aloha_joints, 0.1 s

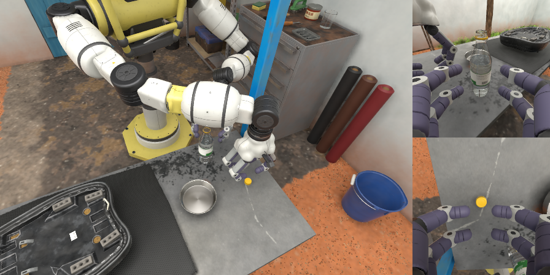R joints 84 2 -79 39 -103 92 -35, 933 -91 57, -1 0 -100, -32 -95 0, 44, tips 29 -35 211, 29 34 210, -29 35 211, -29 -35 210. L joints 45 31 -66 116 -155 35 -61, 704 -108 113, 54 -78 -31, -82 -57 0, 89, tips 29 57 234, 29 -58 234, -29 -58 234, -29 57 234. Torso joints 411. Camera 1187 -604 868, -47 47 -75, 67 74 4
[0.792, 0.539, -1.145, 2.026, -2.699, 0.617, -1.062, 0.44, 0.029, 0.057, 0.234, 0.029, -0.058, 0.234, -0.029, -0.058, 0.234, -0.029, 0.057, 0.234, 1.471, 0.039, -1.375, 0.684, -1.793, 1.599, -0.614, 0.22, 0.029, -0.035, 0.211, 0.029, 0.034, 0.210, -0.029, 0.035, 0.211, -0.029, -0.035, 0.210, 0.411]

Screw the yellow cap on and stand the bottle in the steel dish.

[0.798, 0.489, -1.152, 1.965, -2.708, 0.606, -1.073, 0.39, 0.029, 0.053, 0.234, 0.029, -0.055, 0.234, -0.029, -0.055, 0.234, -0.029, 0.053, 0.234, 1.454, 0.045, -1.382, 0.698, -1.803, 1.576, -0.605, 0.22, 0.029, -0.035, 0.211, 0.029, 0.035, 0.210, -0.029, 0.035, 0.211, -0.029, -0.035, 0.210, 0.411]
